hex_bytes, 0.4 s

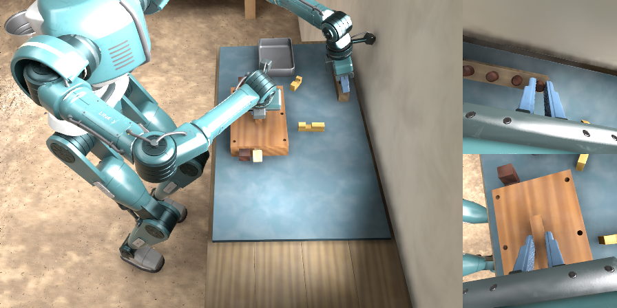R 31 881 878, 0 87 50, 100 0 0, 19. L 288 893 978, 24 97 -1, -2 -1 -100, 15. Base. Camera 1756, -4 77 63, 100 5 0

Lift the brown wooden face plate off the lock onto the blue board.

7FB80180B800800800EFD7E97FD860800800800EF4800800800
